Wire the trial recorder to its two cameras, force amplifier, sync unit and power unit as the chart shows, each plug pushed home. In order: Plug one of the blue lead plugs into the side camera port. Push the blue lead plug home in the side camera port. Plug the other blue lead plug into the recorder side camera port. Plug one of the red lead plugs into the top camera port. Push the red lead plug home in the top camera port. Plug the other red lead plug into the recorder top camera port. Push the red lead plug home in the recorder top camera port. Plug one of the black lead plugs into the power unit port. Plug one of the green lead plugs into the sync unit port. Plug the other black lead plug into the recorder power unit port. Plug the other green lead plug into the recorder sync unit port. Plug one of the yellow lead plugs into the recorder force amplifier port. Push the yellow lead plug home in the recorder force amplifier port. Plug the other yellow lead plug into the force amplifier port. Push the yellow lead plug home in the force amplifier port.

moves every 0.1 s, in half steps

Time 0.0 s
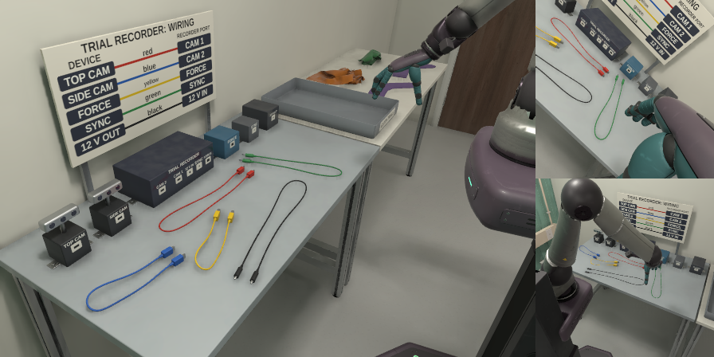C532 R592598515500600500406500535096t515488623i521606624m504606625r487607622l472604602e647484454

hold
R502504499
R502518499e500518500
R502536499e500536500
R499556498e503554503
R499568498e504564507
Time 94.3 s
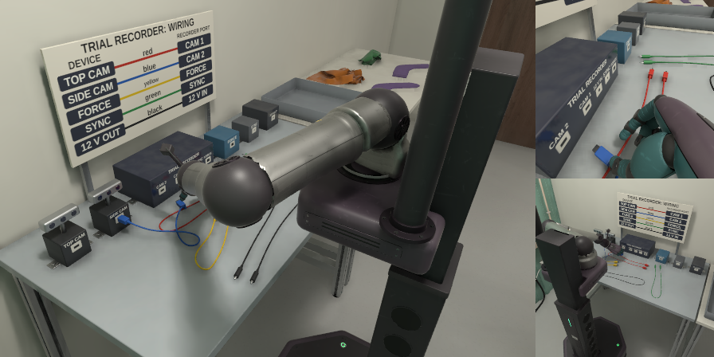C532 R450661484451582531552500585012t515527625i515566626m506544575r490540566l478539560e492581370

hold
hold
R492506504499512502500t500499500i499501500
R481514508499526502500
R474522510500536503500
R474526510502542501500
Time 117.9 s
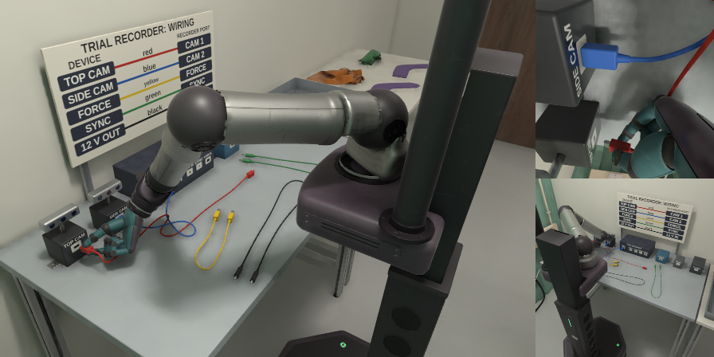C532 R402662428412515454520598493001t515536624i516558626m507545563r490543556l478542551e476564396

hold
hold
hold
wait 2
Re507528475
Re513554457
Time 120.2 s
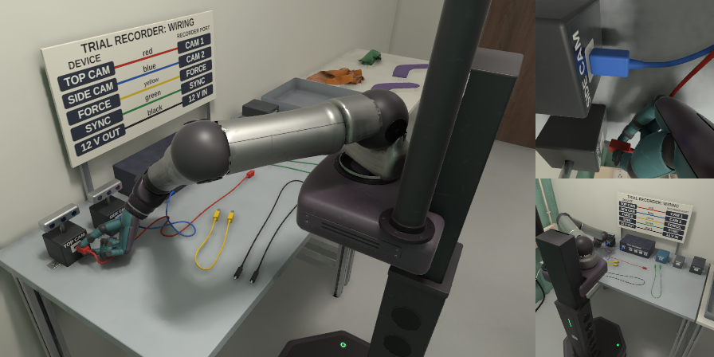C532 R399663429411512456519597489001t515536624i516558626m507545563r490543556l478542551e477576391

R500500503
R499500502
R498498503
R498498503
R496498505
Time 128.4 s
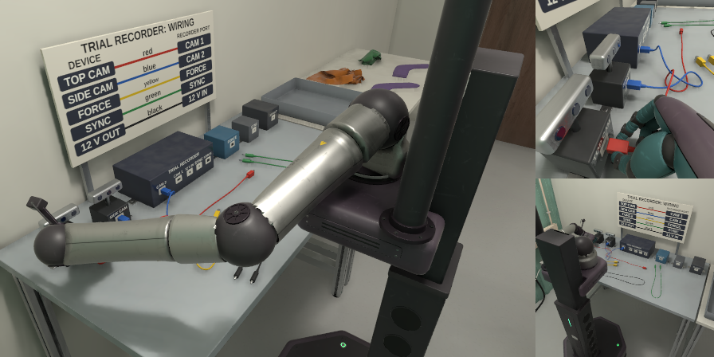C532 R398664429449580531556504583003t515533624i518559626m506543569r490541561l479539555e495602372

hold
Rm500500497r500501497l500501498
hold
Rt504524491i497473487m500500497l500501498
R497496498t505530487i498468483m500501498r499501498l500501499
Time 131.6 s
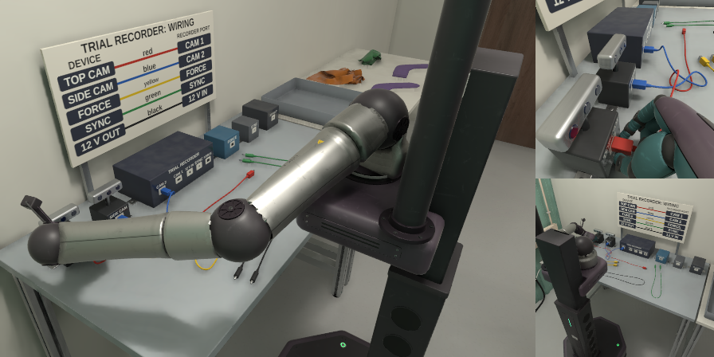C532 R395663429449580531556504583007t512533623i515565627m507545563r490543556l478542551e492602375

R516464492t500501500
R531452483m500500501r500500501
R541452476t501500501m500500502r500499502l500499501
R539464480t502499500i500499499r500498503
R525478487t502498501i500498499m500499507r500498506l501498505
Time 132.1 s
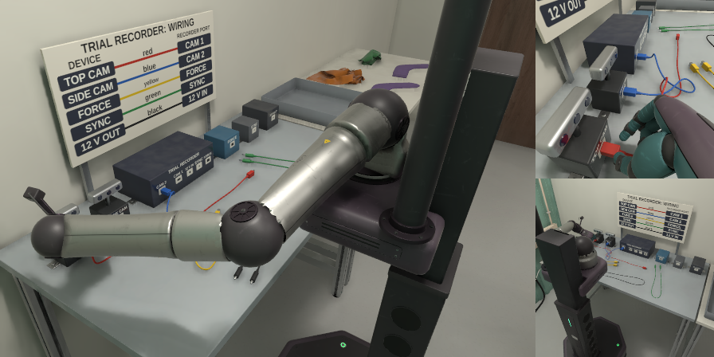C532 R400656426449580531556504583006t512533624i515565626m507545564r490542558l478541552e498598368

Rt502498500m500500505r500500504
Ri500498500m500500503r500500503l501499503
Rm500500502r500500502l500500504
Rt501500501r500500502l500500504
R505496504500502500500t501497501i500502500r500500502
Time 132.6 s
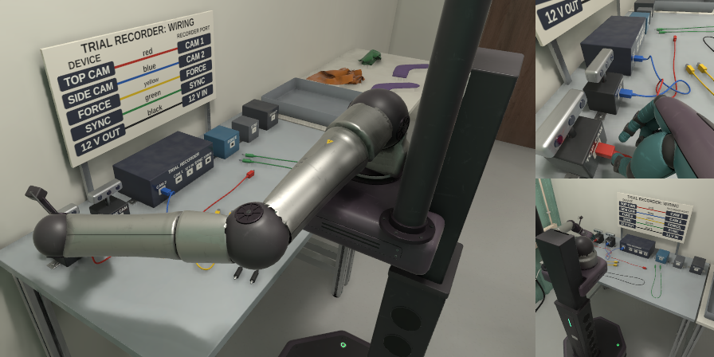C532 R401655425449580531556504583007t514532624i515563626m507544569r490541563l478539557e499597367

R518490519500512500500m500500502r500500502
R536484538500526500500r500500502
R554484560500538500500m499500502
R567486573500546500500m499500502
R577492583500548500500
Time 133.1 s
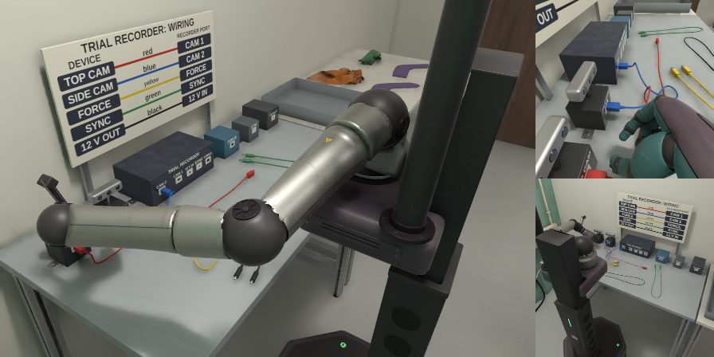C532 R408653433455580539569504572010t515529625i515565626m506544573r490541565l478539560e497596368

R582494590500550500500m500500502
R587498596500550497500
R591498601500550497500
R592500603500550497500
R593500606501550498500
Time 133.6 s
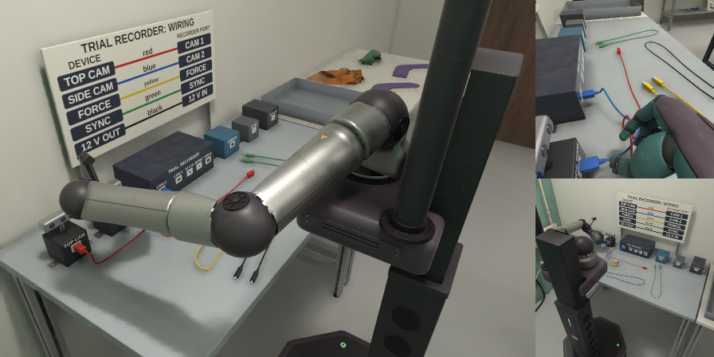C532 R423653450469581550587503549010t515529625i515565626m506543574r490541565l478539560e493596371

R594502604501550498500
R594504607500550500500
R594506607500550500500
R596508608500550500500
R594508607500550497500
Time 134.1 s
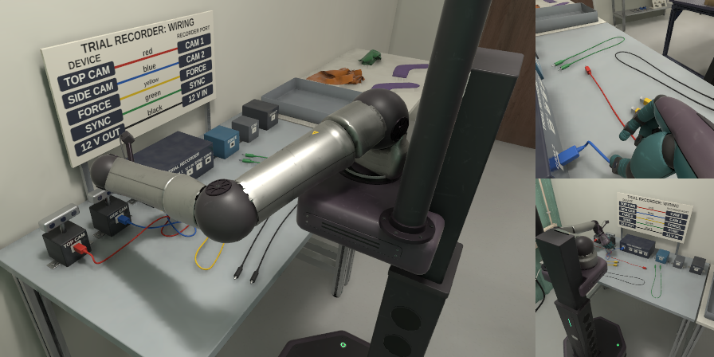C532 R443654473489581558599503514010t515529625i515565626m506544574r490541565l478539560e486596380

R596508608500548497500
R595510610498548499500
R595512610500548500500
R593512608500548500500
R593514608500548500500
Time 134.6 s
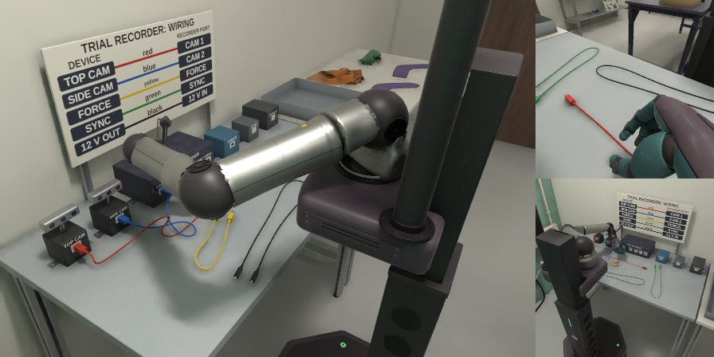C532 R462656494510581558598502481010t515529625i515565626m506544574r490541565l478539560e477596396

R593516608498548499500
R593520608498548499500
R589524603498546499500e478518625
R581526594500542500500
R568530576500530500500
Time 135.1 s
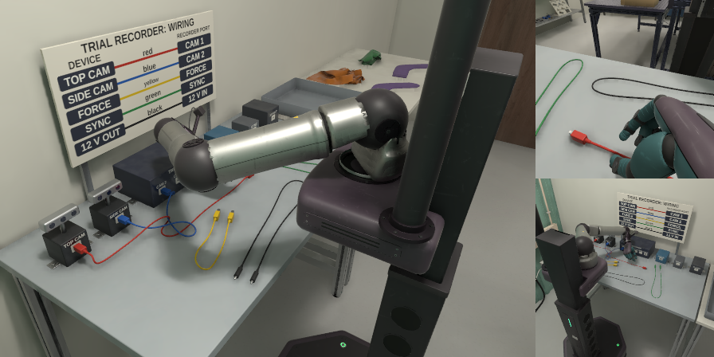C532 R480660514528581551588501452010t515529625i515565626m506544574r490541565l478539560e471599420

R551530558
R534524534
R519514518500502500500
hold
hold
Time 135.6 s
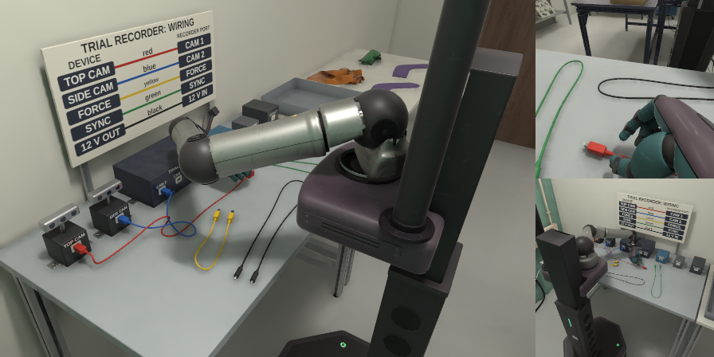C532 R486664521532581549584501445010t515529625i515565626m506544574r490541565l478539560e471601429

hold
hold
R512502514
R521506529
R528516539500502500500
R528524539
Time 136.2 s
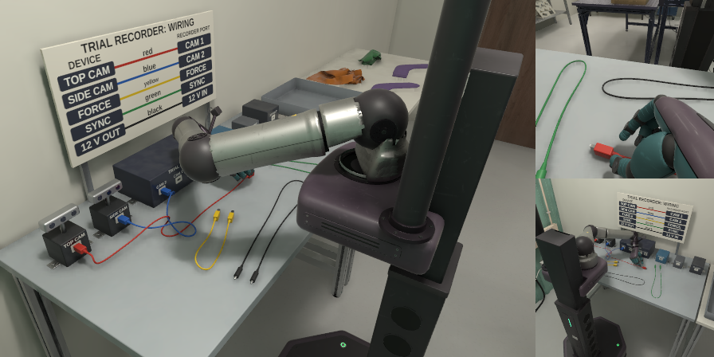C532 R488665525532581549583500445010t515529625i515565626m506544574r490541565l478539560e471602432

R522532530
R517534521
R510526510
R506516505
hold
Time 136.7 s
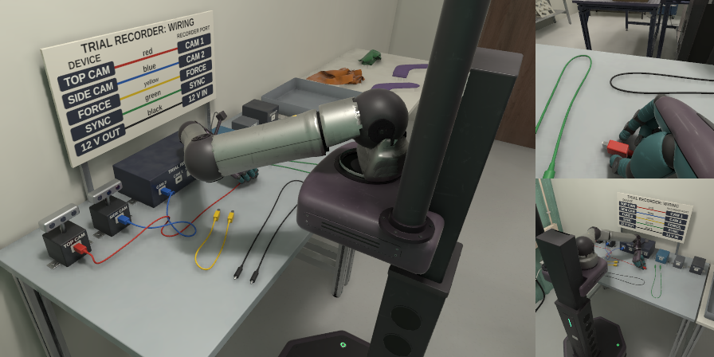C532 R491671529532581549583500444010t515529625i515565626m506544574r490541565l478539560e472605436

Rt500506500i501493500
hold
Ri501493500
Rt499506500i500493500
Rt499504499i500495499
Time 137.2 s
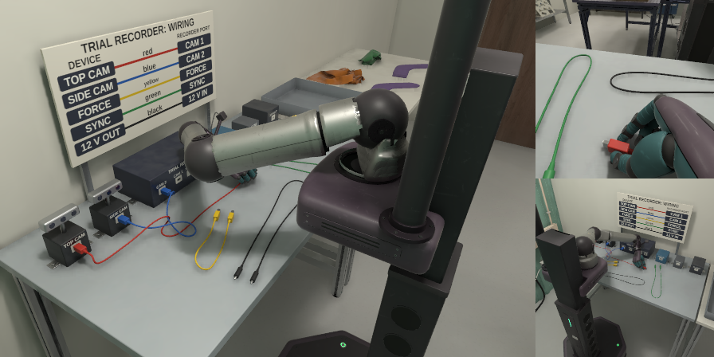C532 R491671529532581549583501444003t516533625i516559627m506544574r490541565l478539560e472605436

Rt500511496i501489495m500500498r500500499l501500498
Rt501518493i503483492m500500497r500500497
Ri503484493l501500497
Rt500511497i502490497m500500497r500500497
Rt500508497i502492497m500500497r500500497l501500498
